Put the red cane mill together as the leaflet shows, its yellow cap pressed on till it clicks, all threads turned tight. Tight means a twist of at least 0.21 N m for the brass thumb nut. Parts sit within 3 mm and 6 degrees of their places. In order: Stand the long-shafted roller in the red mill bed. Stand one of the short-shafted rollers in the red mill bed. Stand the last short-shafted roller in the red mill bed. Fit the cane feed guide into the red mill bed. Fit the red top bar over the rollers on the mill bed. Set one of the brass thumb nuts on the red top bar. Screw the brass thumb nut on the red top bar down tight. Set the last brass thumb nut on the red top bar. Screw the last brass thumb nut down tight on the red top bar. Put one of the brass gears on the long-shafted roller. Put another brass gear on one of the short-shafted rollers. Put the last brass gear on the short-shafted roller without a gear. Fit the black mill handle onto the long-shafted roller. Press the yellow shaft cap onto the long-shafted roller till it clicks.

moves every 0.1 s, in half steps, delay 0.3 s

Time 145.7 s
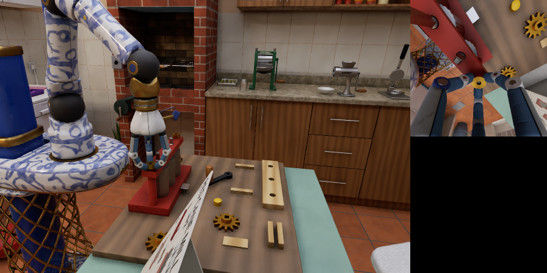C521 R466582413501600500520500402020t500482646i516509646m485508646e405479449

R503496499500566500500
R503496499500566500500
R501496498500566500500
R501496498500566500500e498500499
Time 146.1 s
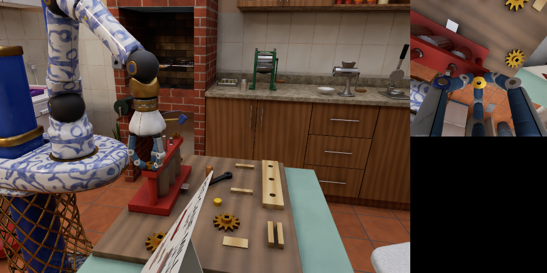C521 R466582413501600501470501405020t500482646i516509646m485508646e405479451

R501496498500566500500
R501496498500566500500
R501496498500566500500
R501496498500566500500
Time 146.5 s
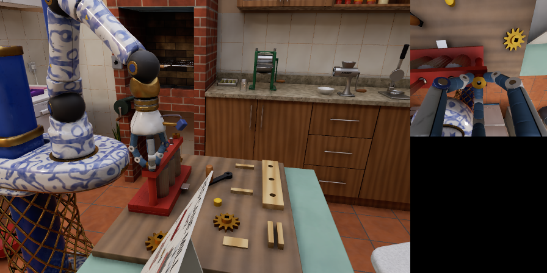C521 R466582413501600501428501431020t500482646i516509646m485509646e406479451

R501496498500566500500
R501496498500566500500
R499496497500566500500
R499496497500566500500i468485477m527483480
